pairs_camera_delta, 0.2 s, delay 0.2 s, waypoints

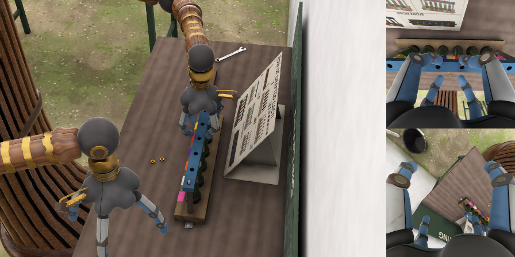R -178 218 1128, 2 71 71, 17 -70 69, 195, tips 0 -110 179, 109 0 179, 0 109 179, -109 0 179. L 26 -6 1593, 1 71 71, 59 57 -57, 61, tips 0 41 179, 40 0 178, 0 -40 179, -40 0 179. Base. Camera 1328, -2 -71 -71

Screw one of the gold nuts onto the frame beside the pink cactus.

R: position x=+0 y=+0 z=+0 rotation rx=-0.1 ry=+0.0 rz=+0.0 | L: position x=+0 y=+0 z=+0 rotation rx=+0.1 ry=-0.3 rz=-0.4 grip=+92 thumb thumb_x=+0 thumb_y=+53 thumb_z=+4 index index_x=+86 index_y=+0 index_z=-6 middle middle_x=+0 middle_y=-55 middle_z=+4 ring ring_x=-82 ring_y=+0 ring_z=-5 | base forward=+0 left=+0 turn_left=+0.0
